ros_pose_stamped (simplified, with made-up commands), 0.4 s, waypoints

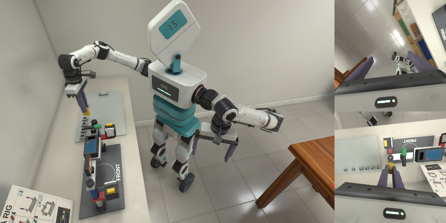R 529 -206 370, 0 0 -100, 74 67 0, 15. L 315 416 348, 0 0 -100, 48 -88 0, 128. Base. Camera 787 549 989, -58 -47 -67, -66 75 4
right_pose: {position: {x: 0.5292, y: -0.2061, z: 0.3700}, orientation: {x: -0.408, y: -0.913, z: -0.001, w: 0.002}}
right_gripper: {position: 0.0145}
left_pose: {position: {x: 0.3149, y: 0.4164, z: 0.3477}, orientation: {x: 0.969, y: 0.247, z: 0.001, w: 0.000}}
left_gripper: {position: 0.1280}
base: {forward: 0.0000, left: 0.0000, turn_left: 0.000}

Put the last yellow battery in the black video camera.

right_pose: {position: {x: 0.5292, y: -0.2055, z: 0.3705}, orientation: {x: -0.408, y: -0.913, z: -0.002, w: 0.001}}
right_gripper: {position: 0.0000}
left_pose: {position: {x: 0.3147, y: 0.4165, z: 0.3477}, orientation: {x: 0.969, y: 0.247, z: 0.000, w: -0.001}}
base: {forward: 0.0218, left: 0.0024, turn_left: 0.190}
